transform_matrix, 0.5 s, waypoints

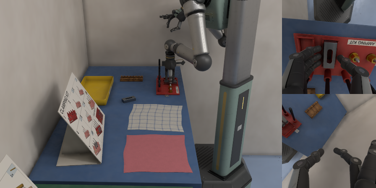R 429 6 1157, 49 33 -80, 86 -6 51, 24, tips 0 -22 145, 23 103 129, 0 20 147, -23 100 131. L 254 192 874, -2 -1 -100, -70 72 1, 42, tips 0 31 145, 23 -29 147, 0 -29 147, -23 -29 147. Base. Camera -1028 1637 1699, 66 -61 -43, -68 -73 -2
right matrix: -0.121 0.860 0.495 0.429 0.942 -0.057 0.331 0.006 0.313 0.506 -0.804 1.157; gripper: 0.024; thumb: 0.000 -0.022 0.145; index: 0.023 0.103 0.129; middle: 0.000 0.020 0.147; ring: -0.023 0.100 0.131
left matrix: -0.715 -0.699 -0.016 0.254 -0.699 0.715 -0.006 0.192 0.015 0.007 -1.000 0.874; gripper: 0.042; thumb: 0.000 0.031 0.145; index: 0.023 -0.029 0.147; middle: 0.000 -0.029 0.147; ring: -0.023 -0.029 0.147
base: 0.000 0.000 0.000

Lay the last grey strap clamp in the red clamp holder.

right matrix: -0.121 0.860 0.495 0.429 0.942 -0.057 0.331 0.006 0.313 0.506 -0.803 1.157; gripper: 0.025; middle: 0.000 0.019 0.147; ring: -0.023 0.104 0.128
left matrix: -0.718 -0.696 -0.016 0.262 -0.696 0.718 -0.006 0.190 0.015 0.007 -1.000 0.908; gripper: 0.046; thumb: 0.000 0.033 0.145; index: 0.023 -0.030 0.147; middle: 0.000 -0.030 0.147; ring: -0.023 -0.031 0.147
